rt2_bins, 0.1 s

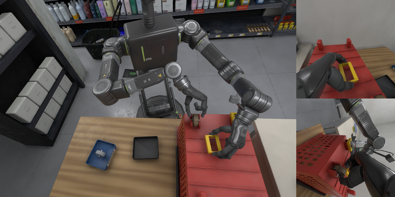R 506 94 300, 62 -18 -77, 28 96 -1, 24, tips 15 20 124, 15 74 126, 6 43 74, -10 40 66, -21 39 60. L 640 122 276, -13 -63 -77, -98 21 0, 65, tips 15 -8 125, 23 -88 125, 6 -88 125, -10 -42 56, -22 -41 51. Base. Camera 812 -104 908, -59 1 -80, 19 97 -13

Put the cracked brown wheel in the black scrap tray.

0 129 127 127 127 129 129 191 128 128 128 128 128 128 128 128 128 128 128 128 128 128 128 128 128 128 128 128 128 121 128 128 128 128 128 128 128 128 128 128 128 128 128 128 128 128 128 128
